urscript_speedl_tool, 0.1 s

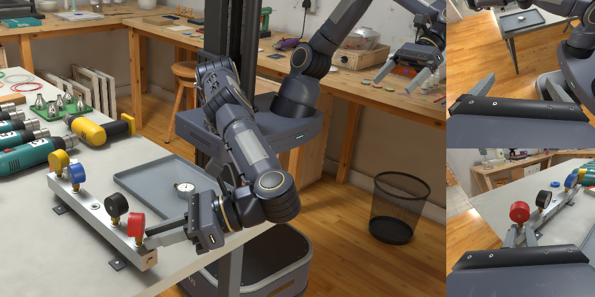R -99 472 613, -93 38 -5, -6 0 100, 17. L 456 330 1106, -67 66 -34, -37 11 92, 110. Camera 545, 2 44 90, 100 -5 0

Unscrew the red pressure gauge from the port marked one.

speedl(in_tool([0.000, -0.001, 0.014, 0.00, 0.00, 0.00]), a=5) # right
rq_move(215) # right
speedl(in_tool([0.000, 0.000, 0.000, 0.00, 0.00, 0.00]), a=5) # left
rq_move(0) # left
